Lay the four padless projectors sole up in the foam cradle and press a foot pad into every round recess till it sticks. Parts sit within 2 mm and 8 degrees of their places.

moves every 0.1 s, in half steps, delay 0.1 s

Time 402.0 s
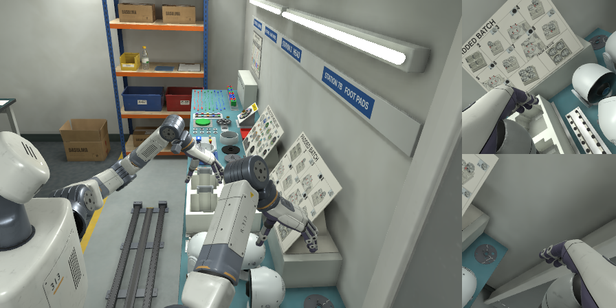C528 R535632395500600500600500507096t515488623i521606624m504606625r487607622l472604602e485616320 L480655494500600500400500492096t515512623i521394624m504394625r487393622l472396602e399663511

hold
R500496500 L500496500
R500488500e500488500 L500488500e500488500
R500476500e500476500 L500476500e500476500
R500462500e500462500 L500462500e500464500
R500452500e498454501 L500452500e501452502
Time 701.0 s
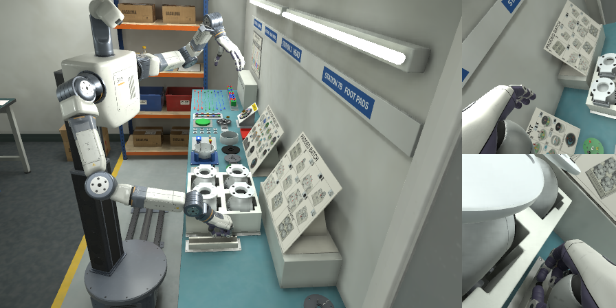C528 R498723497506600501596494526000t517535606i518556608m506543570r490541562l479539557e393657482 L497587640500600500419500559096t515521618i521386619m504385621r487385617l472387596e441591706

R502418499
R502398499
R500386500
R498382504
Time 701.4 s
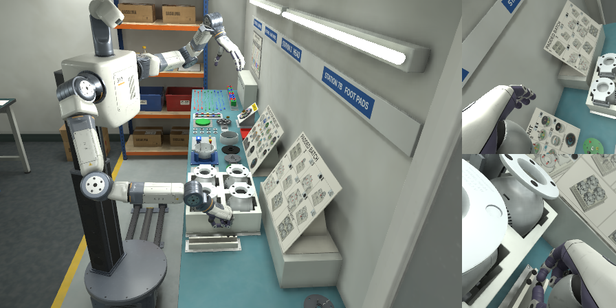C528 R498709497506600501596494526000t517535606i518556608m506543570r490541562l479539557e392654478 L497587640500600500419500559096t515521618i521386619m504385621r487385617l472387596e441591706

R492390522
R487400547
R477434576501500502500
R470462599
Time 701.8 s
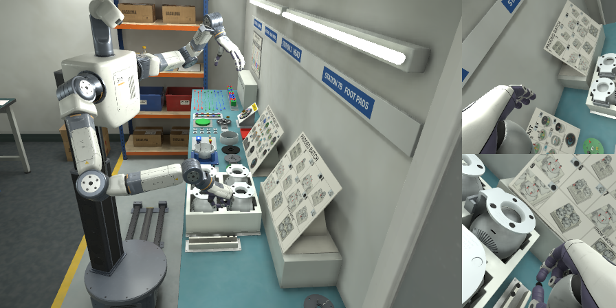C528 R497688501506600501596494526000t517535606i518556608m506543570r490541562l479539557e392651473 L497587640500600500419500559096t515521618i521386619m504385621r487385617l472387596e441591706

R463488613
R465496614e505526535
R467506605
R473514590
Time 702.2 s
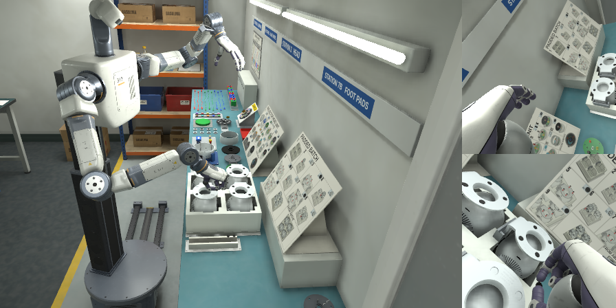C528 R491683521506600501596494526000t517534606i518556608m506543570r490541562l479539557e392655478 L497587640500600500419500559096t515521618i521386619m504385621r487385617l472387596e441591706

R480528558500500503500
R492534525
R498528504
hold
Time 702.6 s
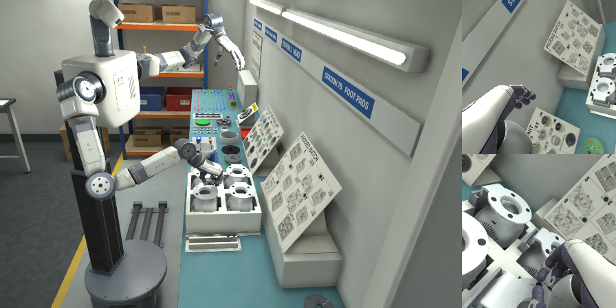C528 R487687534505600501596495526000t517534606i518556608m506543570r490541562l479539557e392659484 L497587640500600500419500559096t515521618i521386619m504385621r487385617l472387596e441591706

R500502500
hold
hold
hold
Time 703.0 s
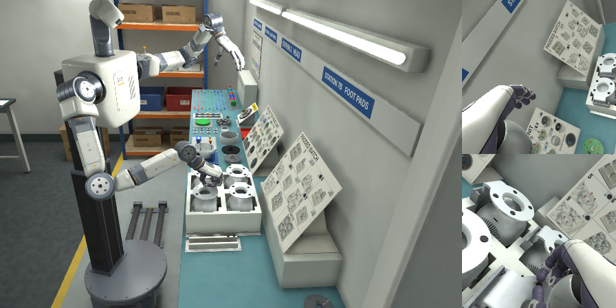C528 R487689533505600501596495526000t517534606i518556608m506543570r490541562l479539557e392659484 L497587640500600500419500559096t515521618i521386619m504385621r487385617l472387596e441591706

R502506499
R503510500502500499500
R503510500
hold
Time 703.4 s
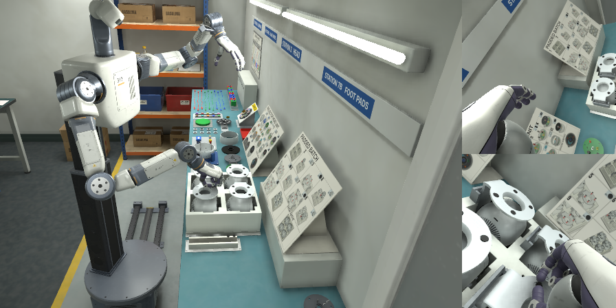C528 R487689534505600501596495526000t517534606i518556608m506543570r490541562l479539557e392659485 L497587640500600500419500559096t515521618i521386619m504385621r487385617l472387596e441591706

hold
hold
Ri500499500
Rt499500500i500499500
Rt500498500i500502500
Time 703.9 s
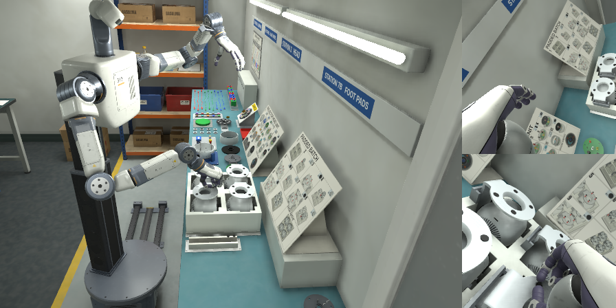C528 R487690534505600502596494526000t517535606i518556608m506543570r490541562l479539557e392659485 L497587640500600500419500559096t515521618i521386619m504385621r487385617l472387596e441591706

Rt500497500i500503499
Ri499505500m500500501r500500501
Rt501500500m500500502r500500502l500500502
hold
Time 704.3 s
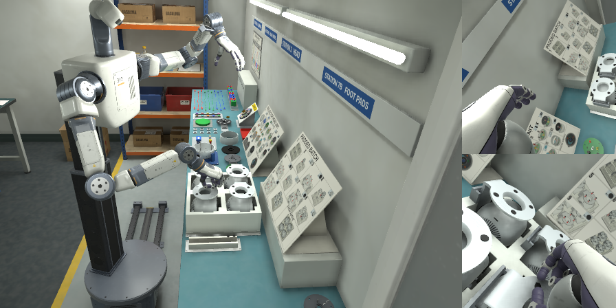C528 R487690534505600502596494526004t517532606i518559608m506543570r490541562l479539557e392659485 L497587640500600500419500559096t515521618i521386619m504385621r487385617l472387596e441591706

Rm500500502r500500502
R500498500m500500502l500500501
R500494500r500499501
R496488498497500503500r500499501
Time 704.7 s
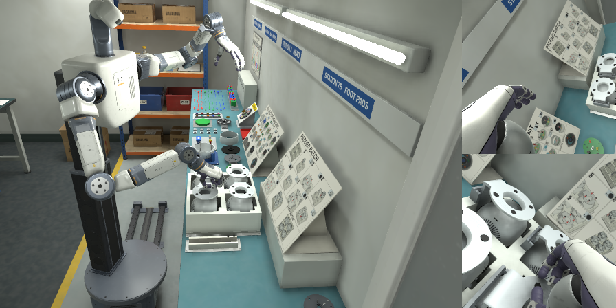C528 R487690534505600502596494526004t518533606i518561608m506543573r491541565l478539559e392659485 L497587640500600500419500559096t515521618i521386619m504385621r487385617l472387596e441591706

R488484495495500509500l501500501
R482482494494500515500i500499499
R482486494496500517500
R486492496497500513500
